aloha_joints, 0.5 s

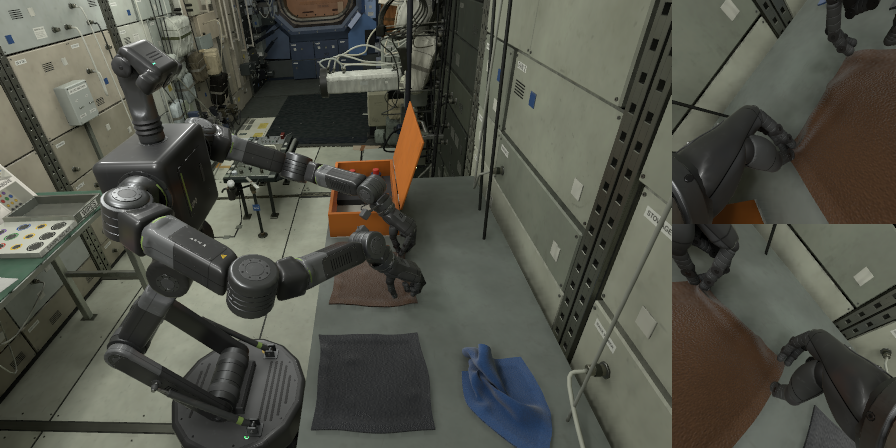R joints 73 28 -87 73 -127 49 -140, 621 -114 38, 0 0 -100, 96 28 0, 34, tips 15 22 125, 24 71 125, 6 71 125, -10 40 66, -21 39 59. L joints 60 19 -60 64 45 -56 16, 636 90 25, 0 1 -100, -92 40 0, 0, tips 15 -36 125, 25 -48 125, 8 -48 126, -10 -43 56, -22 -42 51. Torso joints 320. Base. Camera 531 -920 797, -8 83 -55, 100 5 -7
[1.040, 0.326, -1.056, 1.110, 0.793, -0.969, 0.281, 0.00, 0.015, -0.036, 0.125, 0.025, -0.048, 0.125, 0.008, -0.048, 0.126, -0.010, -0.043, 0.056, -0.022, -0.042, 0.051, 1.280, 0.482, -1.524, 1.266, -2.210, 0.853, -2.450, 0.35, 0.015, 0.022, 0.125, 0.024, 0.071, 0.125, 0.006, 0.071, 0.125, -0.010, 0.040, 0.066, -0.021, 0.039, 0.059, 0.320, 0.000, 0.000, 0.000]

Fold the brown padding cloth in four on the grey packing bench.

[1.040, 0.326, -1.056, 1.110, 0.793, -0.969, 0.281, 0.00, 0.017, -0.061, 0.115, 0.020, -0.037, 0.120, 0.005, -0.037, 0.119, -0.010, -0.044, 0.055, -0.021, -0.042, 0.051, 1.373, 0.563, -1.494, 1.394, -2.137, 0.961, -2.463, 0.35, 0.015, 0.022, 0.124, 0.024, 0.070, 0.125, 0.006, 0.071, 0.125, -0.010, 0.040, 0.066, -0.021, 0.039, 0.059, 0.320, 0.000, 0.000, 0.000]
